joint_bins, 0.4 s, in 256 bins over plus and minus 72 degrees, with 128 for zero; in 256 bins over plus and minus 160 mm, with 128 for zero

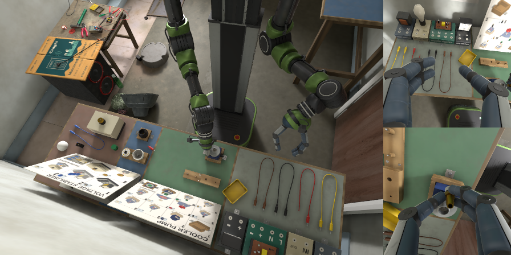R joints -32 4 78 -11 -43 -163, 487 17 896, 0 0 -100, -94 -35 0, 5, tips 0 -10 145, 12 11 146, -12 12 146. L joints 37 -12 121 58 -97 50, 477 330 1115, 71 0 -71, 0 -100 0, 39, tips 0 29 146, 12 -28 147, -12 -28 146. Torso joints 832. Base. Camera 784 157 1912, -34 -22 -91, -30 95 -12

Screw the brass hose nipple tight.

120 134 120 86 100 208 0 128 128 128 128 128 128 128 128 128 128 128 128 128 128 128 80 128 128 128 128 128 128 128 128 128 128 128 128 128
